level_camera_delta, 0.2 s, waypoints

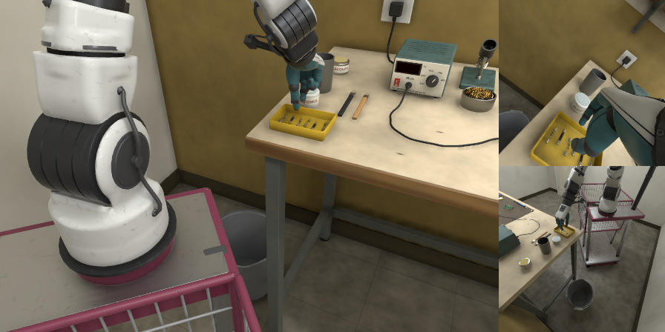R 98 400 783, 1 100 1, 43 -1 90, 15, tips 15 26 124, 16 67 125, 6 44 74, -10 40 66. Camera 1320, -2 60 80, 100 4 0

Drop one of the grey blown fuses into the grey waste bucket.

R498502501500500500499t500500500i500500500m500500499r500499500
